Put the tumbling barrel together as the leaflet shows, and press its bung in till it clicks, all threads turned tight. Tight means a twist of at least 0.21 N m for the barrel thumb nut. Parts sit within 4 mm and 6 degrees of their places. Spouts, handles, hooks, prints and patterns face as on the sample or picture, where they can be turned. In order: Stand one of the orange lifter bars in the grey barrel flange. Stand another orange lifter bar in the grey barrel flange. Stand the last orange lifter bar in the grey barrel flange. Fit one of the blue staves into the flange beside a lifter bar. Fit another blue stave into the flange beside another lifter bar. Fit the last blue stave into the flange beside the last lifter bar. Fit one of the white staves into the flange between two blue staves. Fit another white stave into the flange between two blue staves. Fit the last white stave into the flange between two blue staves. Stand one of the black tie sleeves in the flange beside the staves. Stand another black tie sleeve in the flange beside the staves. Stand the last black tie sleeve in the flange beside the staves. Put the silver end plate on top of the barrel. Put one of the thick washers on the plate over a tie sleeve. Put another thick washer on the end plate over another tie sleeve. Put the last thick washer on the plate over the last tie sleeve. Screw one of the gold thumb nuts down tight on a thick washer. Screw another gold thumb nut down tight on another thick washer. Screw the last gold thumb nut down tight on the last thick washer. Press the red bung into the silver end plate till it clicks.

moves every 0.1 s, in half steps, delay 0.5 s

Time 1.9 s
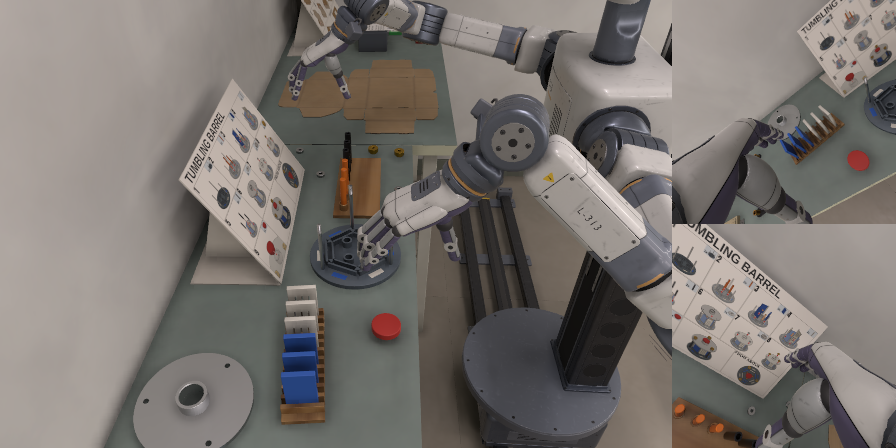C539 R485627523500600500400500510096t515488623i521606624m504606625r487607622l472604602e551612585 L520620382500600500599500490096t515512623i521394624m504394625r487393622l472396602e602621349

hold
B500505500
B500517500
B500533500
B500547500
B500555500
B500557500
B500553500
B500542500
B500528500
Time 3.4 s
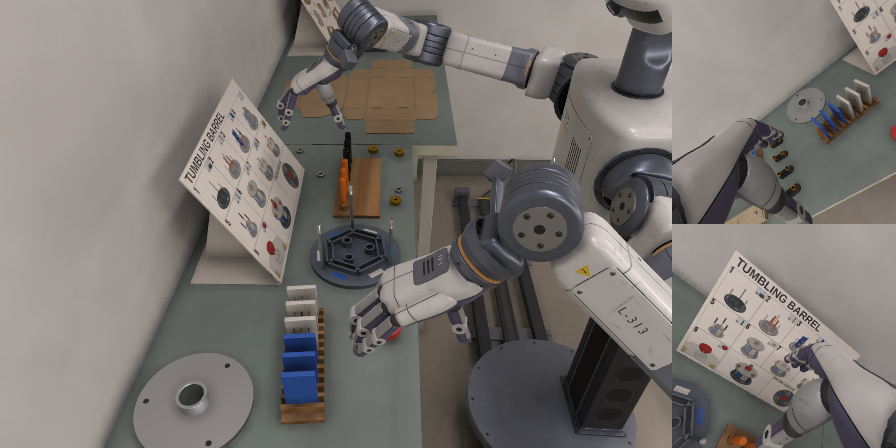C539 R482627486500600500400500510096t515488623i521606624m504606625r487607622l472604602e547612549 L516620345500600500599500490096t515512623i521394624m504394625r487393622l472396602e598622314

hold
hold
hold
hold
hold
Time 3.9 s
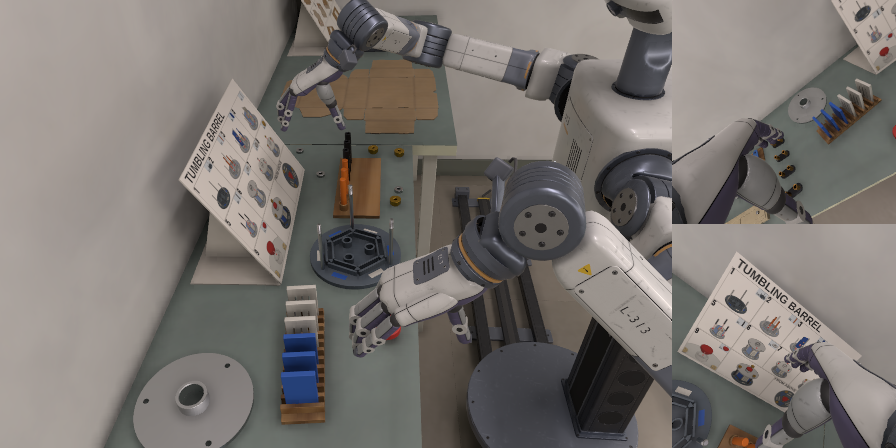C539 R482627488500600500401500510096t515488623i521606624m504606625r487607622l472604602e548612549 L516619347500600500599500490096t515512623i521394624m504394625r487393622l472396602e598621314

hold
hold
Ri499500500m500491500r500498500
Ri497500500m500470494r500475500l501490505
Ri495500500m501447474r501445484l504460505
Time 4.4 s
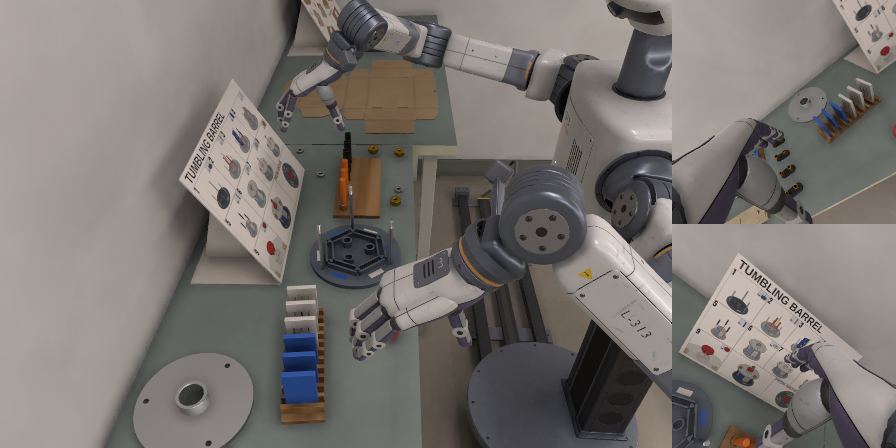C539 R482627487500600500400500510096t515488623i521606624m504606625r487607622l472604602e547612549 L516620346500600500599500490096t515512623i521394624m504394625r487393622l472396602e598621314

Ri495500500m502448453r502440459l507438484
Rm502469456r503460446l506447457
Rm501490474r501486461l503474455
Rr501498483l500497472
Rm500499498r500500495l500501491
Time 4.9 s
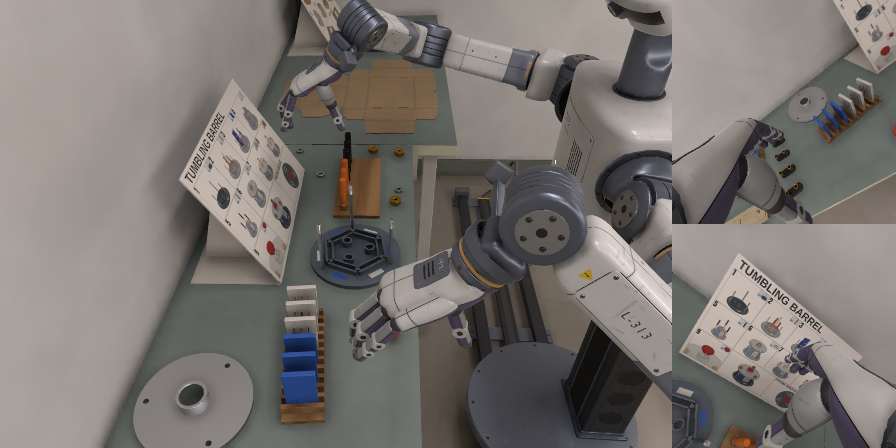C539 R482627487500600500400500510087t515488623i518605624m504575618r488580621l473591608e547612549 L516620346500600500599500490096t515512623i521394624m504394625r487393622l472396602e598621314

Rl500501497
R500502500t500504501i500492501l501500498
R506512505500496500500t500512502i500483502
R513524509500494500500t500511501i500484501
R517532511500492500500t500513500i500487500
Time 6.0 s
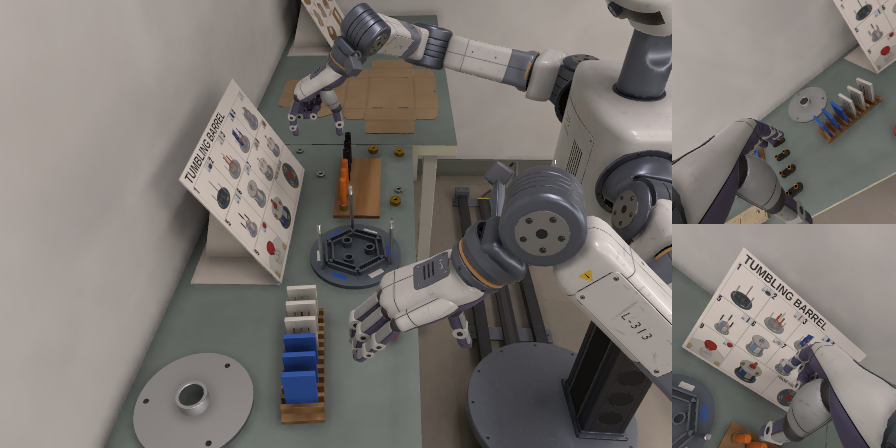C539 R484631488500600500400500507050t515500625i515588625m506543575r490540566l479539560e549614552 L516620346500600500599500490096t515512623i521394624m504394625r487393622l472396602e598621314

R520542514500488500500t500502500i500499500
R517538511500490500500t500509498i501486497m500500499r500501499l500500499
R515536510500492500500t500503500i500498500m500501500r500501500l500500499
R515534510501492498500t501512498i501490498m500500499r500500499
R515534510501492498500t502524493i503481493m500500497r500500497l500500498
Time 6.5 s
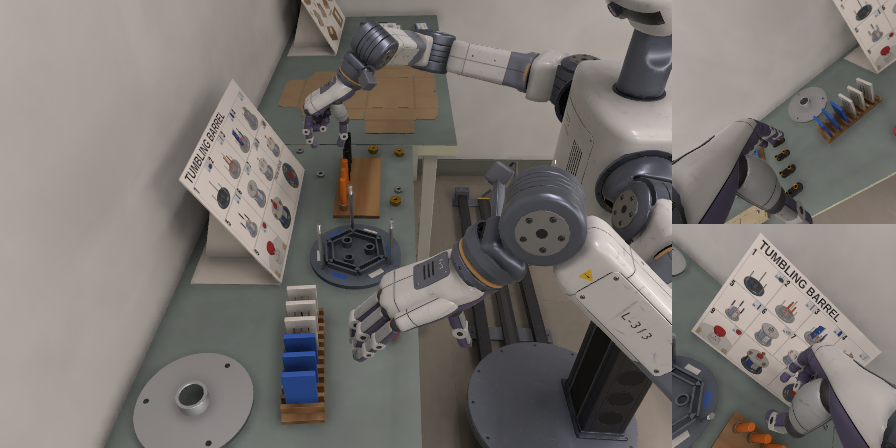C539 R489641491500600500400500496023t515518625i515570625m506543574r490540566l479539560e554622561 L516620346500600500599500490096t515512623i521394624m504394625r487393622l472396602e598622314

R512532508498494499500t499499501i499504501m500500501r500500501l500500501
R510528506498496499500t499492502m500500501l500500501
R507524504500496500500r500500502
R505520504
R503518503500498500500
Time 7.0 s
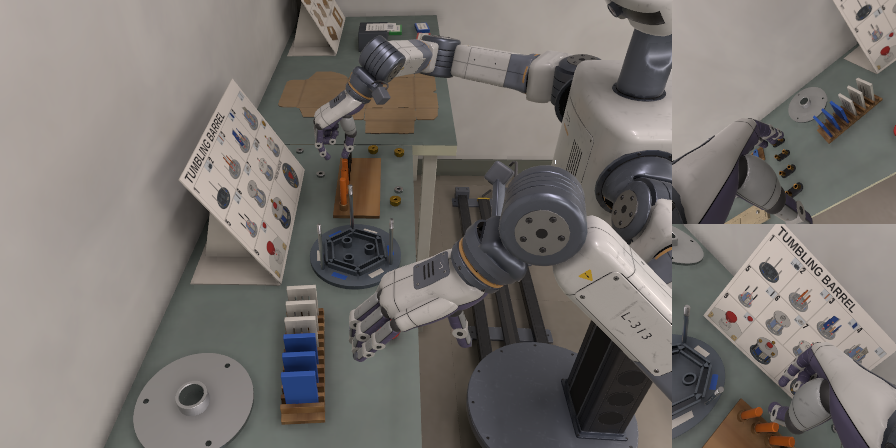C539 R493650494500600501401500488008t516529624i516561624m506543574r490540565l479539559e559627566 L516620346500600500599500490096t515512623i521394624m504394625r487393622l472396602e598622314

R503516503500498500500
R503512503
hold
hold
hold
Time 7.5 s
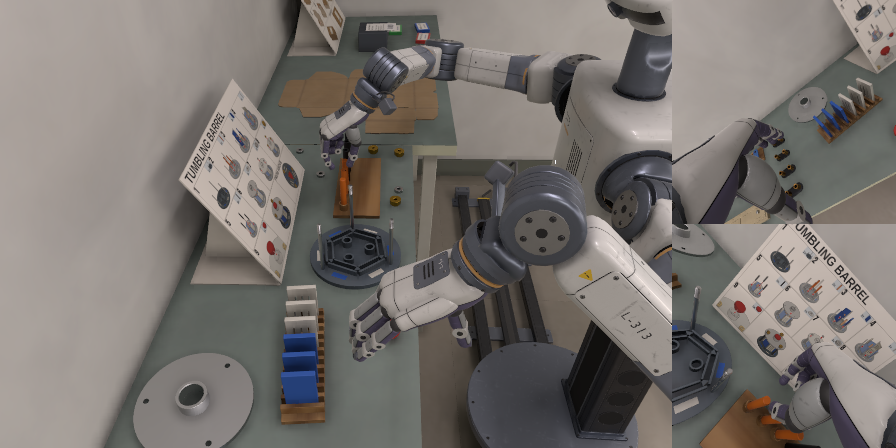C539 R495656495500600500401500485014t515526624i515567626m506543574r490540566l478539560e561629568 L516620346500600500599500490096t515512623i521394624m504394625r487393622l472396602e598621314

R501514498
R502530501
R502540501500498500500
R500536503t500506500i500494500
R500530500
R500522500i500494500
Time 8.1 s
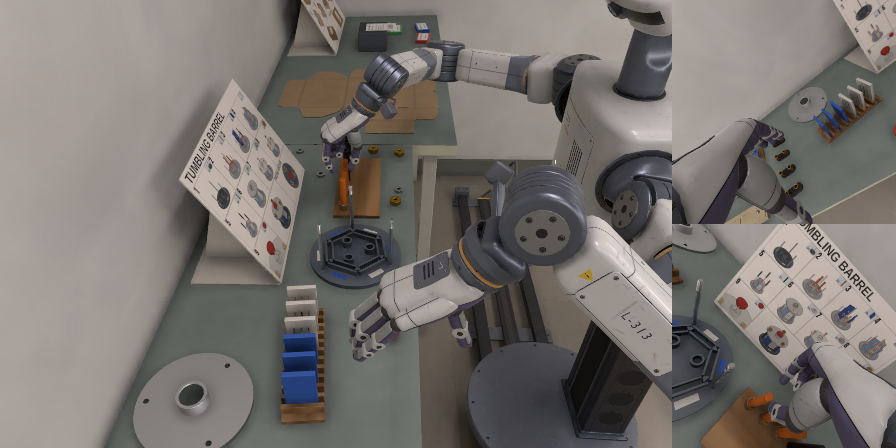C539 R495658496500600500401500484015t515526624i515567626m506543574r490540566l478539560e562630569 L516620346500600500599500490096t515512623i521394624m504394625r487393622l472396602e598621314

R500514500t500505500i501494500
Rt500504500i501494500
Rt500504500i501494500
Rt500502499i500496499
Rt500507498i501493497m500500499r500500498l501500499
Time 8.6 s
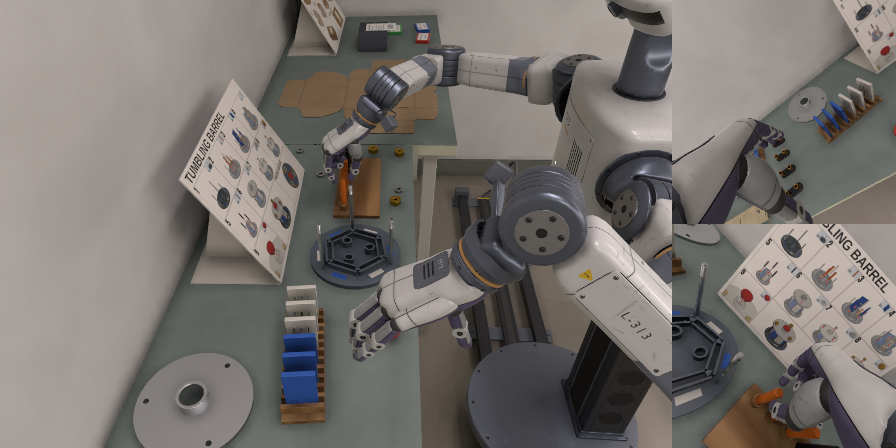C539 R496666496500600500401500483009t515529624i515563626m506543574r490540566l478539560e563634570 L516620346500600500599500490096t515512623i521394624m504394625r487393622l472396602e598621314

Rt501511496i502489495m500500497r500500497l501500497
Rt501513496i502489496
Ri502489496m500500497r500500497
Rm500500497r500500497l501500497
R500488500m500500497
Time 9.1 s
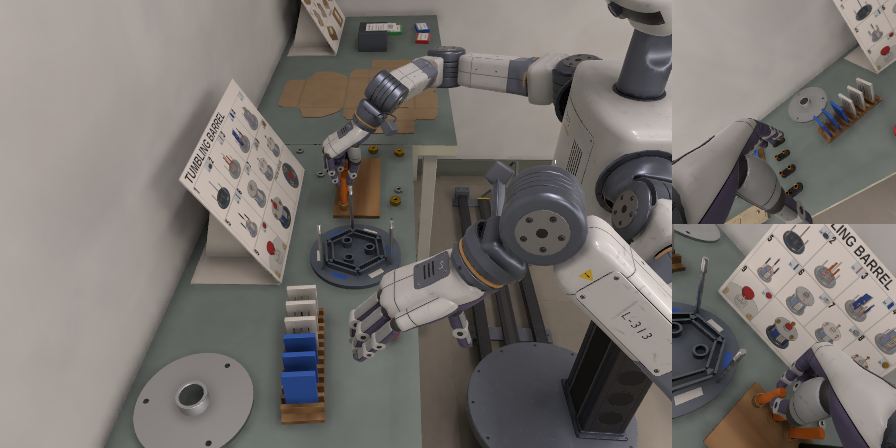C539 R496668496500600500401500483003t515532625i516558627m506543574r490540566l478539560e563635570 L516620346500600500599500490096t515512623i521394624m504394625r487393622l472396602e598621314

R500470500m500500497r500500497
R500444497m500500497r500500497l500500498
R500422494
R500406484t502512496m500500497r500501498l500501498
R501400472
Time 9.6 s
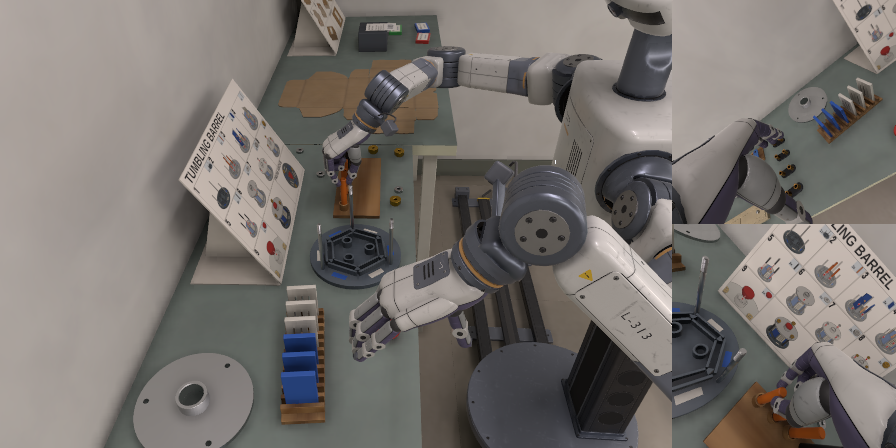C539 R496668496500600500401500483002t515534624i516557625m506544570r490540562l479539556e563635570 L516620346500600500599500490096t515512623i521394624m504394625r487393622l472396602e598621314

R502402452
R503412434t502511497m500501498r499501499l500501499
R503428416
R504448403
R504486403r500501499l500501499
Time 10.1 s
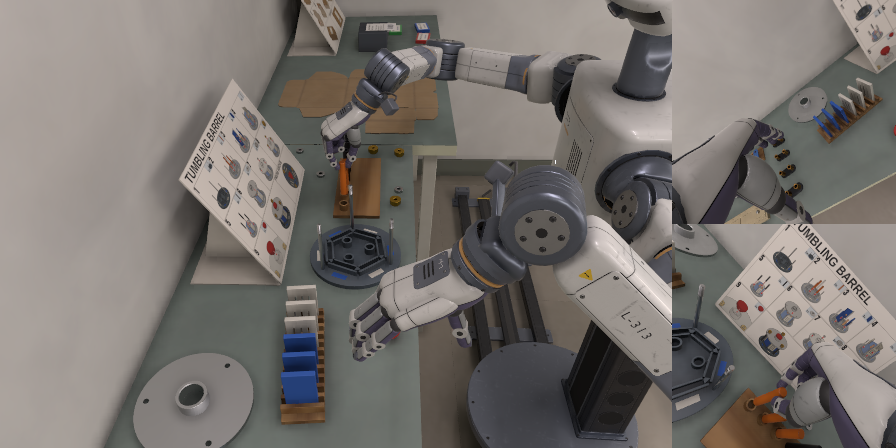C539 R496654495500600500401500483002t515534624i516557625m506544566r491540558l479540553e561628568 L516620346500600500599500490096t515512623i521394624m504394625r487393622l472396602e598621314

R503532413
R502574436e477538459
R500598460e488556480 Le500502500
R500602479
R499594492
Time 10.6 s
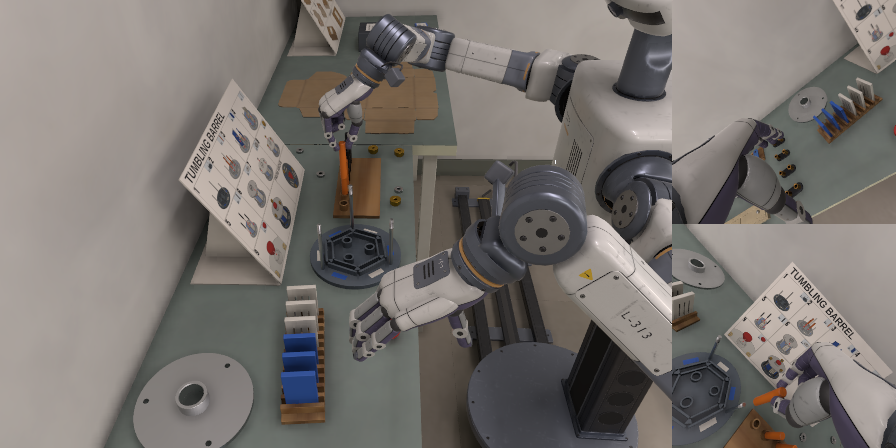C539 R497633476500600500401500483003t515534624i516557625m506545563r490541557l479541552e548615551 L516620346500600500599500490096t515512623i521394624m504394625r487393622l472396602e598621314

R503576497
R501554498
R500530500
hold
hold
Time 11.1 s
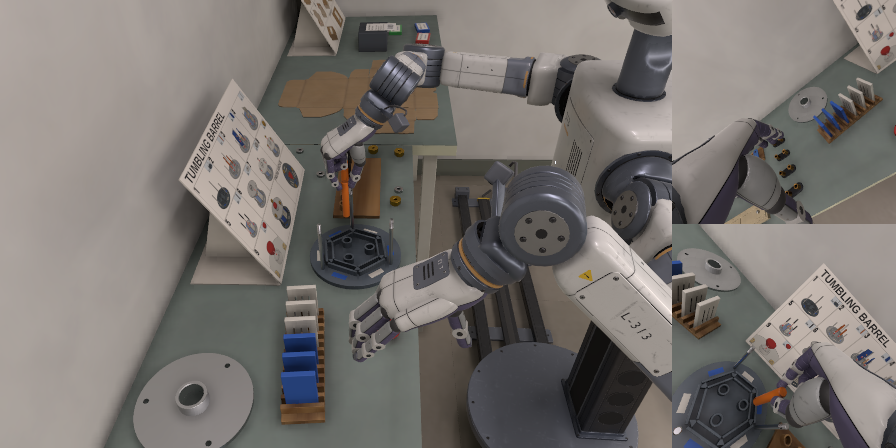C539 R497652463500600501401500483003t515534624i516557625m506545563r490542556l478542551e545626545 L516620346500600500599500490096t515512623i521394624m504394625r487393622l472396602e598621314

hold
R499502502
R496506502t503512496r500501499
R496516502
R499524502
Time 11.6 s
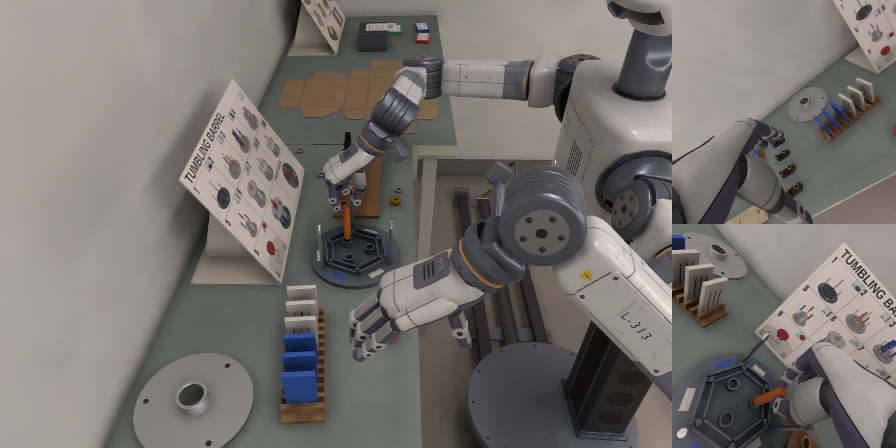C539 R497662463500600500401500483003t515534624i516557625m506545563r490542556l478542551e546630546 L516620346500600500599500490096t515512623i521394624m504394625r487393622l472396602e598622314

R500526500
R501524498
R500514500
hold
hold
hold
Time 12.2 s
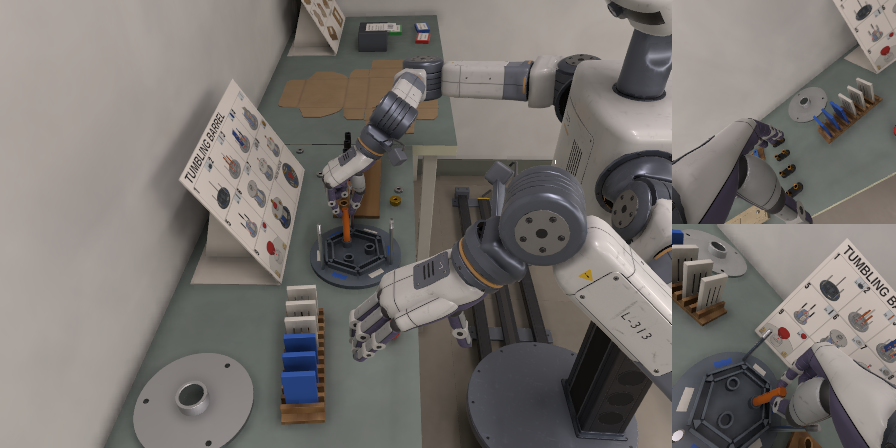C539 R496665464500600501401500483002t516534624i516557625m506545563r490543556l478542551e546632546 L516620346500600500599500490096t515512623i521394624m504394625r487393622l472396602e598622314

Rt501506498i501494498
Rt499500500i500499500
Rt500498500i500502500
Rt500496500i499504500
hold
hold
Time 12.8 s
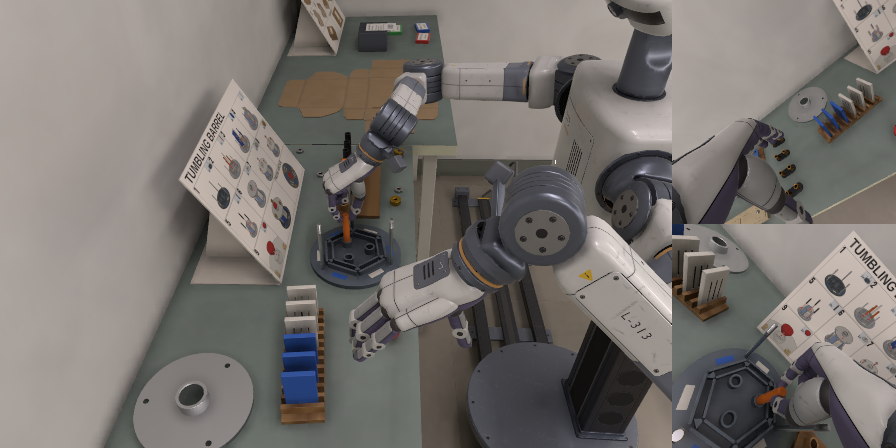C539 R496668464500600500401500483002t516534624i516557625m506545563r490543556l478542551e546633546 L516620346500600500599500490096t515512623i521394624m504394625r487393622l472396602e598622314

Rt499500500i500503500m500500502r500498504l500498504
Rm500499507r500499503l500499503
R500490500t499499500i499504500m500499505r500498507l501498506
R500474500m500498505r500499504l500499503
R500452506t500496500i500503500m500499504l500500503
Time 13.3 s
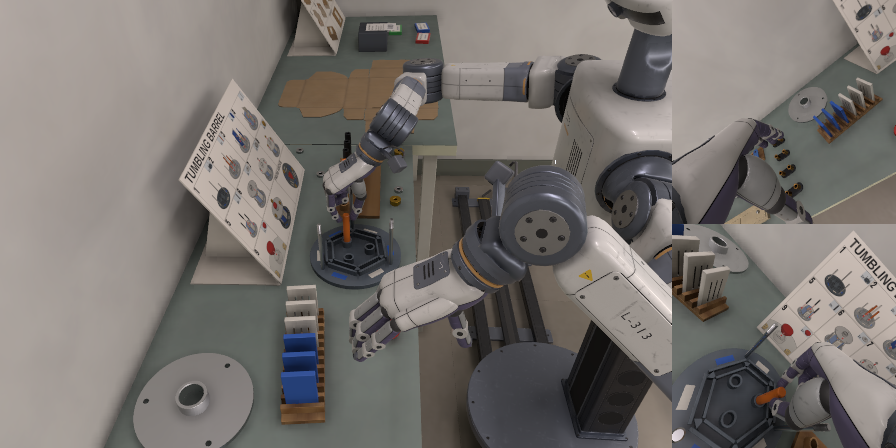C539 R496668464500600500401500483008t516530624i516561626m506545563r490543556l478542551e546633546 L516620346500600500599500490096t515512623i521394624m504394625r487393622l472396602e598621314

R501432514i500502500r500500502l500500502
R500426537r500500502
R500432565m500501502r500500502e524474546
R500450592r500500502l500500501e538488566
R500470608r500500502
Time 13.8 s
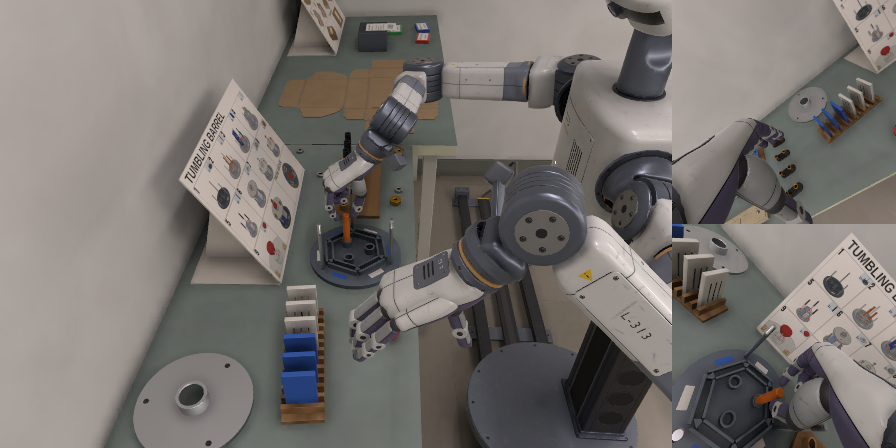C539 R496665464500600500401500483011t515529624i515566626m506543570r490540562l478540556e546630546 L516620346500600500599500490096t515512623i521394624m504394625r487393622l472396602e598621314

R500490611m500500501
R500500611l501500501
R501518603
R500530589500502500500l501499501
R500540565
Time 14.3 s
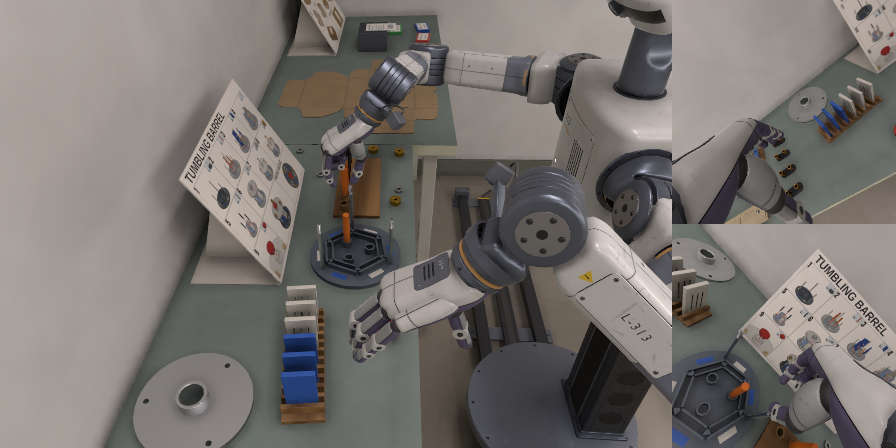C539 R496650478500600500401500483015t515526624i515568626m507543573r490540565l478540558e552625558 L516620346500600500599500490096t515512623i521394624m504394625r487393622l472396602e598622314

R499544538
R500536518
hold
R500504500
hold
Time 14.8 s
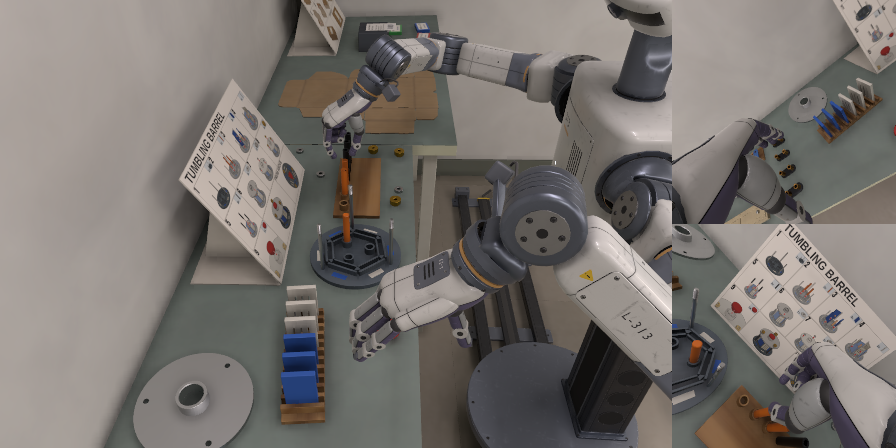C539 R496652503500600500401500484015t515526624i515568626m507543574r490540566l479539560e566628574 L516620346500600500599500490096t515512623i521394624m504394625r487393622l472396602e598621314

hold
R500514500
R498530499
R500540500
R500538500t500504501i500494500
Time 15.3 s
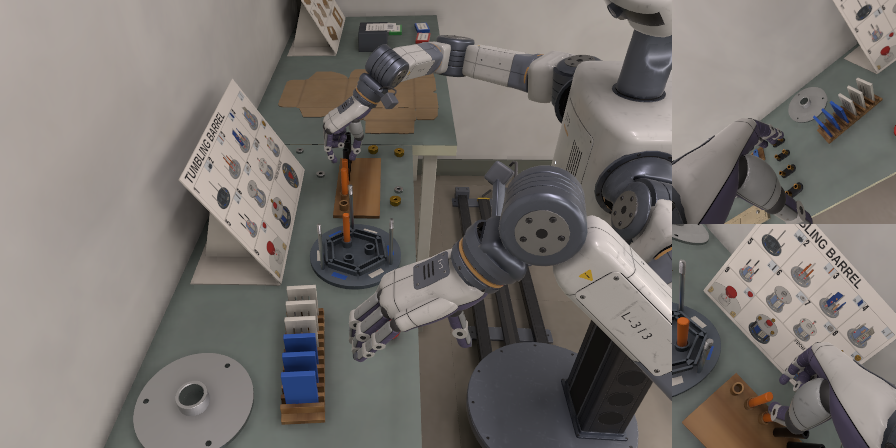C539 R496658506500600500401500484015t515526624i515568626m507543574r490540566l479539560e569630575 L516620346500600500599500490096t515512623i521394624m504394625r487393622l472396602e598621314

R500530500
R501522498t500505500i500494500
R501512498t500506500i501493500
R500506500t500506500i501494500
Rt500505500i501493500
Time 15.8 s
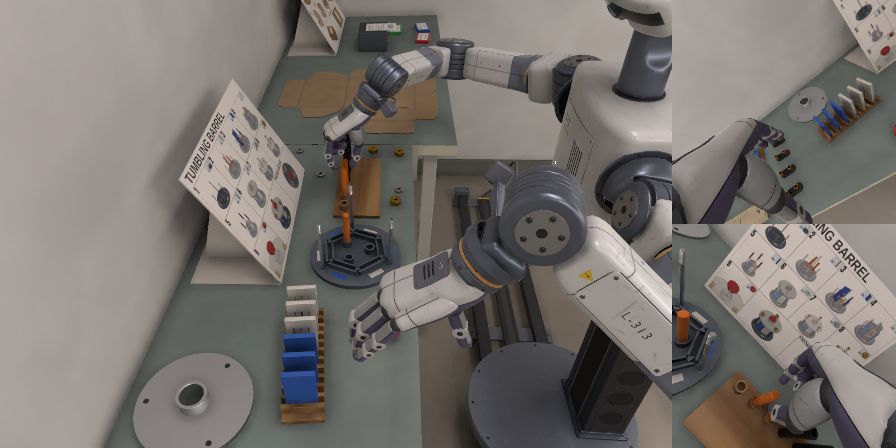C539 R496665506500600500401500484014t515526624i515567626m507543574r490540566l479539560e570633576 L516620346500600500599500490096t515512623i521394624m504394625r487393622l472396602e598621314

Rt500502499i500496499
Rt500506497i501492497m500500499r500500499l500500499
Rt501511496i502489495m500500497r500500497l500500497
Rt501514496i502489496l501500497
Rm500500497r500500497
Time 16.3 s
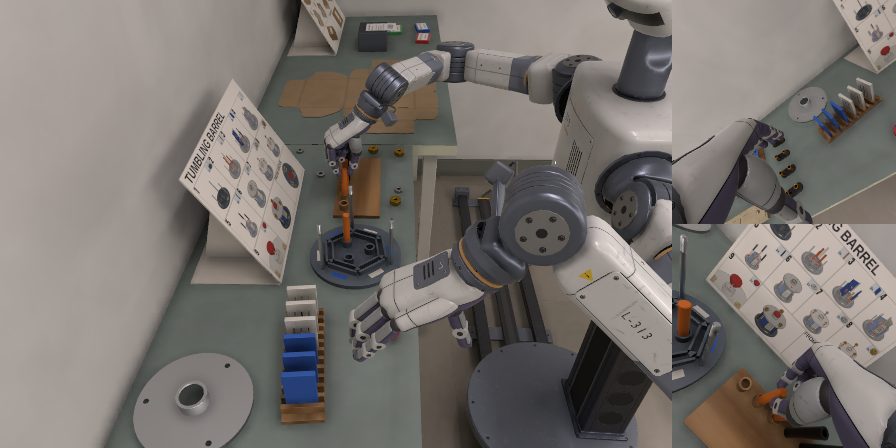C539 R496668506500600500401500484003t515533625i516559627m507543574r490540566l479539560e570634576 L516620346500600500599500490096t515512623i521394624m504394625r487393622l472396602e598621314

Rm500500497r500500497l501501497
R500488500t501511497i502488496m500500497
R500468500m500500497r500500497
R500440497m500500497r500500497l500500498
R501416493
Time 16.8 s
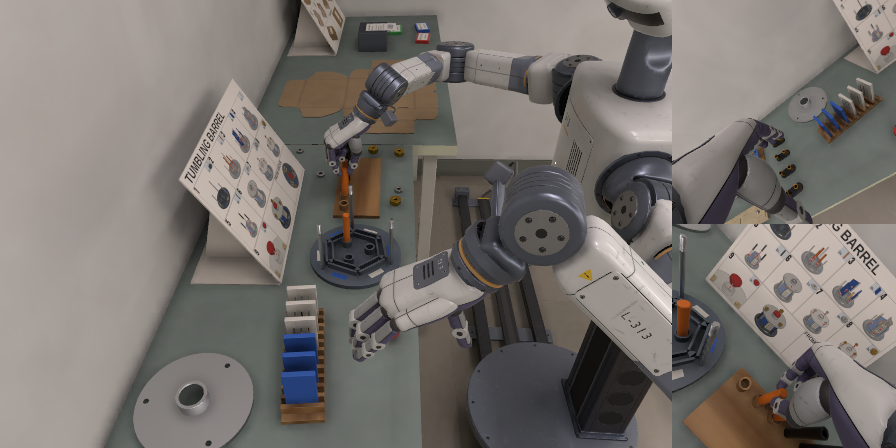C539 R496668506500600500401500484002t515533624i516557626m507543571r490540563l479539557e570634576 L516620346500600500599500490096t515512623i521394624m504394625r487393622l472396602e598621314

R506400481m500500497r499501497l500500498
R509394465
R515404442
R519420422m500501498r500501499l500501499
R525446403
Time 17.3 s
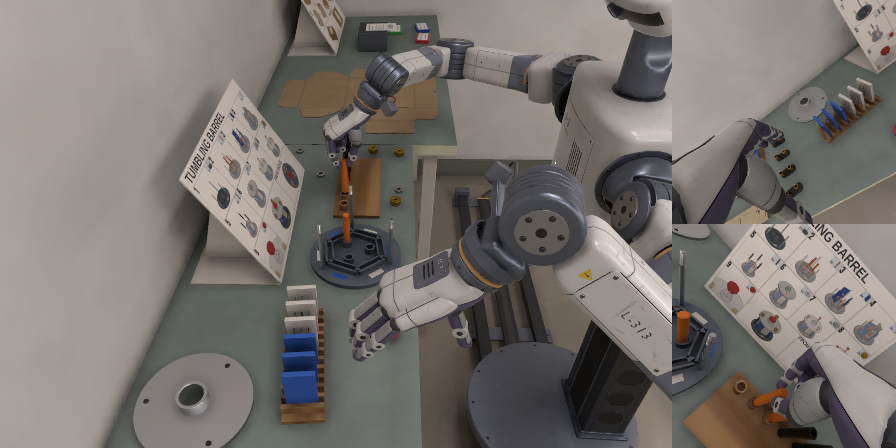C539 R496658505500600500401500484002t515534624i516557626m507543567r491540559l479540553e568630575 L516620346500600500599500490096t515512623i521394624m504394625r487393622l472396602e598621314

R527466391
R528490387t502512497m500501499r500501499l500501499
R528510387
R524534394
R522562409
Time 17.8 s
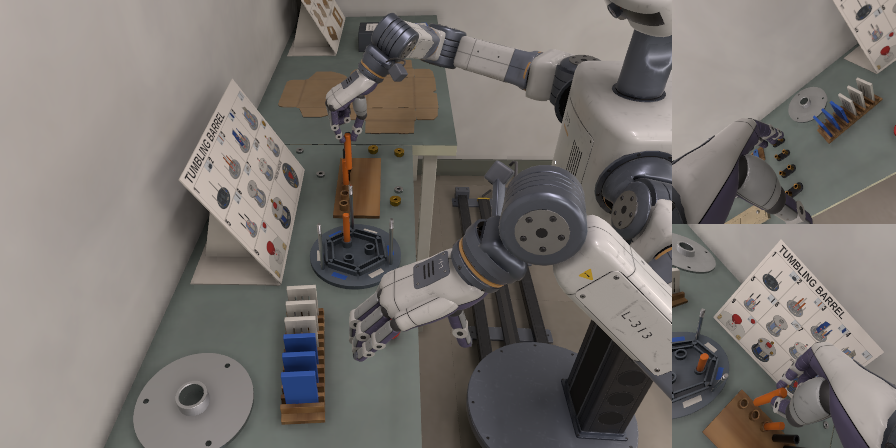C539 R500636491499600500401500484002t515534624i516557626m507544563r490541557l479541552e558619565 L516620346500600500599500490096t515512623i521394624m504394625r487393622l472396602e598621314

R518584429
R512598452
R506594474
R503580487
R501554496
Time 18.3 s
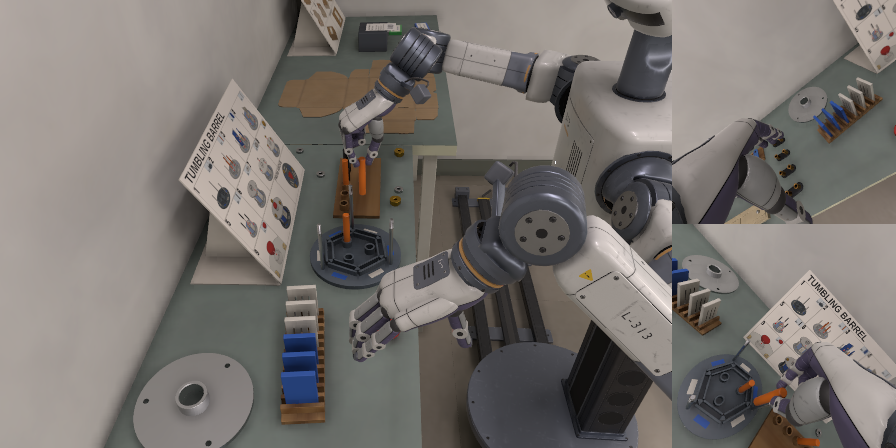C539 R506639466500600501401500484003t515534625i516557626m507545563r490542556l478542551e548616550 L516620346500600500599500490096t515512623i521394624m504394625r487393622l472396602e598621314

R500526500
hold
hold
R500508500
R498516499501500498500
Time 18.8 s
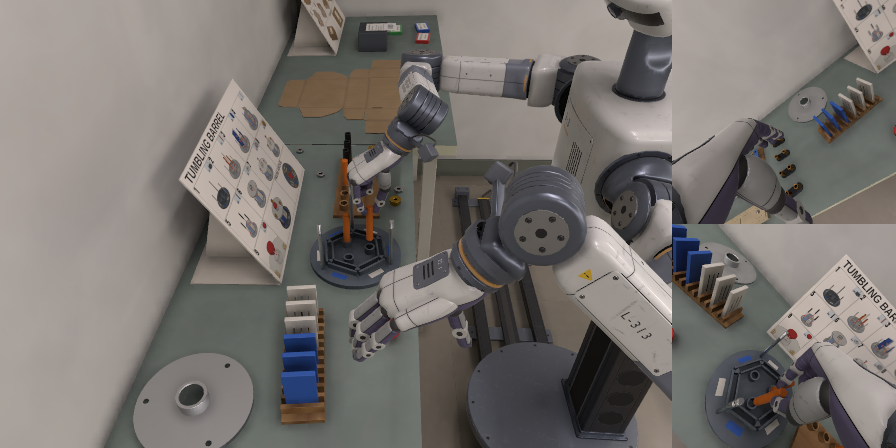C539 R509660457500600500401500484003t515534625i516557626m507545563r490542556l478542551e544626543 L516620346500600500599500490096t515512623i521394624m504394625r487393622l472396602e598621314

R498522499
R498522499
R500520500
R500518500
R500510500
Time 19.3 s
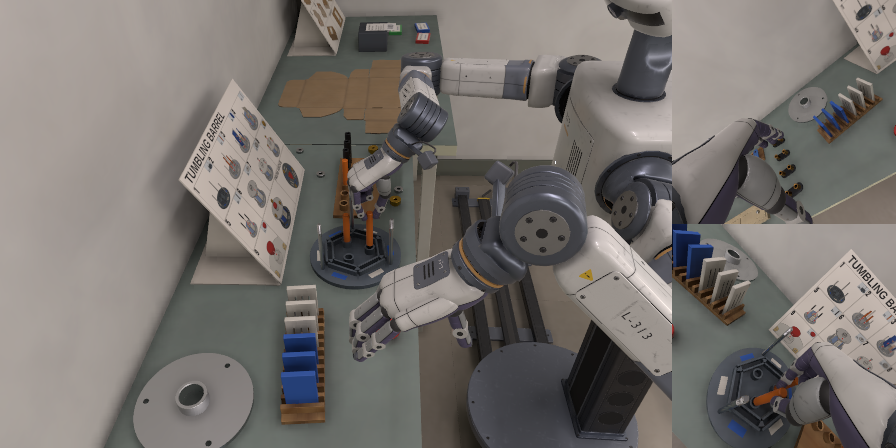C539 R509663457500600501401500484003t515534625i516557626m507545563r490542556l478542551e544628543 L516620346500600500599500490096t515512623i521394624m504394625r487393622l472396602e598621314

hold
hold
Rt501506498i500494498
Rt500501500i500499500
Rt500498500i500502500
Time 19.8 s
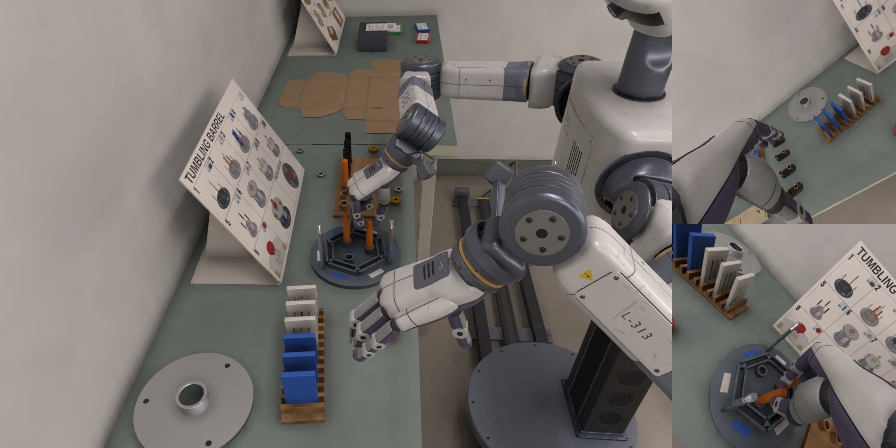C539 R509668457500600501401501484003t515534625i516557626m507545563r490542556l478542551e544630543 L516620346500600500599500490096t515512623i521394624m504394625r487393622l472396602e598621314

Rt500496500i500504500
Rt500495499i499507499m500500502r500499502l500499501
Rm500498506r500497503l501497503
Rt500499500i499503500m500499505r500499506l501498505
Rt500501500m499499507r500499504
R500490500t500500501i500501500m499501504r500500503l500500502e500504497
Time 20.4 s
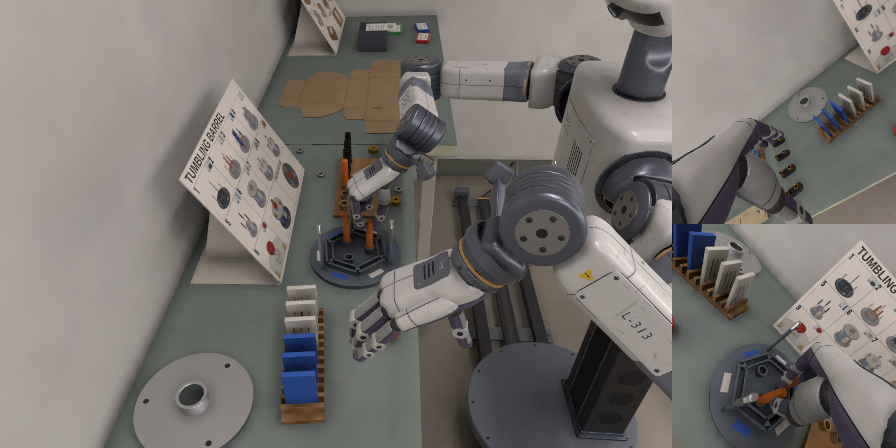C539 R509668457500600501401501484006t515531625i516559626m507545563r490542556l478542551e544630543 L516620346500600500599500490096t515512623i521394624m504394625r487393622l472396602e598621314

R500474500t500499500m500501504r500500502l500501503
R498452509t500497500i500503500m500500502r500500502
R496434523502498501500m500500502r500500502l500500503
R491430548500496500500r500500502
R486444578500494500500m500500502r500500502
